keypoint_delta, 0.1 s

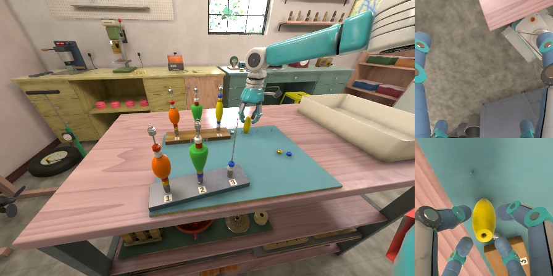R 170 258 519, 0 100 -1, -84 0 -54, 40, tips 0 -27 123, 27 0 123, 0 27 123, -26 0 124. L -429 -62 117, 0 100 0, 85 0 53, 126, tips 0 73 123, 73 0 123, 0 -73 123, -73 0 123. Base. Head -32 34. Camera 341, 0 57 82, 100 0 0

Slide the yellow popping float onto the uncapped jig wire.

R500520499492501496507501506t500505500i495500500m500494500r506500500 L500500500 B500500500 E500500
